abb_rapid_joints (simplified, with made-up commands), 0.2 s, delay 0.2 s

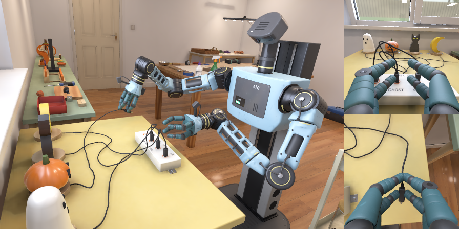R joints 60 41 -35 93 50 -101 122, 599 -284 832, 43 -3 -90, -7 -100 0, 0, tips 19 -1 130, 19 7 133, -19 11 130, -19 -11 130. L joints 28 16 -60 122 -44 -78 152, 521 21 849, 100 0 -5, 0 -100 2, 22, tips 18 19 131, 19 -19 131, -19 -19 131, -19 19 131. Torso joints 482. Base. Camera 871 679 1187, -45 -82 -35, -89 46 7
T_ROB_R: MoveAbsJ [59.9,40.8,-35.5,93.1,49.8,-101.4,122.0], v10, fine, tool0;
T_ROB_R: g_MoveTo 0.0;
T_ROB_R: Set_thumb [18.9,-0.6,130.4];
T_ROB_R: Set_index [18.6,7.4,132.8];
T_ROB_R: Set_middle [-18.6,11.1,130.2];
T_ROB_R: Set_ring [-18.6,-10.6,130.0];
T_ROB_L: MoveAbsJ [27.7,15.6,-59.8,121.8,-43.6,-77.9,151.6], v10, fine, tool0;
T_ROB_L: g_MoveTo 21.6;
T_ROB_L: Set_thumb [18.2,18.7,131.4];
T_ROB_L: Set_index [18.6,-19.0,130.9];
T_ROB_L: Set_middle [-18.6,-19.1,131.3];
T_ROB_L: Set_ring [-18.6,19.0,131.3];
Set_torso [482.2];
Set_base [0.0,0.0,0.0];

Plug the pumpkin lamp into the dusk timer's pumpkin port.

T_ROB_R: MoveAbsJ [50.8,44.3,-36.1,113.7,37.7,-91.0,133.4], v500, fine, tool0;
T_ROB_R: Set_thumb [18.1,35.0,97.7];
T_ROB_R: Set_index [18.6,-42.8,74.5];
T_ROB_R: Set_middle [-18.6,-36.5,81.7];
T_ROB_R: Set_ring [-18.6,36.6,81.6];
T_ROB_L: MoveAbsJ [26.8,29.3,-40.7,137.7,-14.6,-83.9,138.9], v400, fine, tool0;
T_ROB_L: g_MoveTo 21.8;
T_ROB_L: Set_thumb [18.2,18.1,131.4];
T_ROB_L: Set_index [18.6,-19.8,131.1];
T_ROB_L: Set_middle [-18.6,-19.6,131.1];
T_ROB_L: Set_ring [-18.6,19.5,131.2];
Set_base [0.1,0.0,0.0];
